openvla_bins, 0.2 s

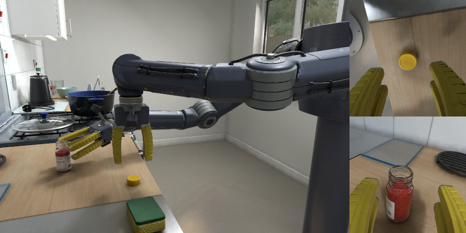R -352 105 823, -73 39 -56, -65 -17 74, 81. L -120 119 722, -1 98 22, -96 6 -28, 64. Camera 1255, 1 -98 -22

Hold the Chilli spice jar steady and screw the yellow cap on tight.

127 134 125 128 128 128 162 127 140 130 128 128 128 139
